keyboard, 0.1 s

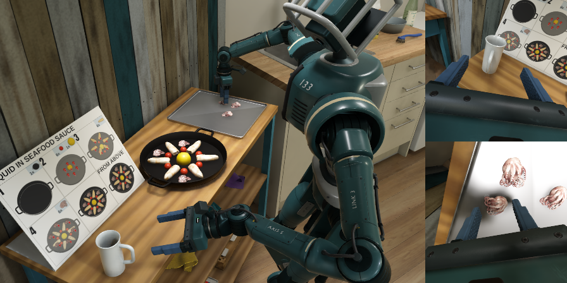R 47 837 1588, 0 100 0, 24 0 -97, 57. L -138 736 669, -97 25 2, 2 -1 100, 94. Base. Camera 871, 0 56 83, 100 1 0

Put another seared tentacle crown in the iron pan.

R> f5
